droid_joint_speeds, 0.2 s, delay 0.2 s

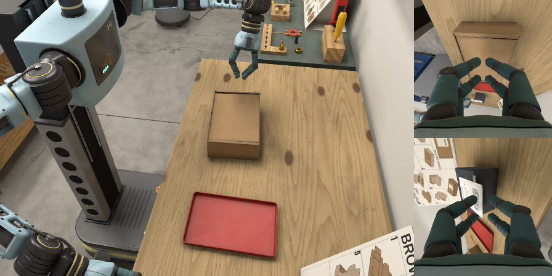R joints 91 125 -111 106 -59 23 -45, 381 -592 937, 81 -1 -59, -59 1 -81, 18, tips 19 -17 131, 19 17 131, -19 17 131, -19 -17 131. L joints 78 36 -65 84 -81 95 51, 511 111 1020, -12 -38 -92, 99 3 -14, 6, tips 18 11 131, 19 -11 131, -19 -11 131, -19 11 131. Torso joints 692. Base. Camera 575 -799 1675, -14 67 -73, 98 18 -2

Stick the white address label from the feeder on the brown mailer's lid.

[-0.01, -0.13, 0.00, -0.09, 0.01, -0.04, 0.04, 0.94, 0.000, 0.033, 0.000, 0.000, -0.030, 0.000, 0.000, -0.024, -0.003, 0.000, 0.027, -0.001, 0.00, 0.00, 0.00, 0.00, 0.00, 0.00, 0.00, 0.95, 0.000, 0.000, 0.000, 0.000, 0.000, 0.000, 0.000, 0.000, 0.000, 0.000, 0.000, 0.000, 0.000, 0.000, 0.000, 0.00]
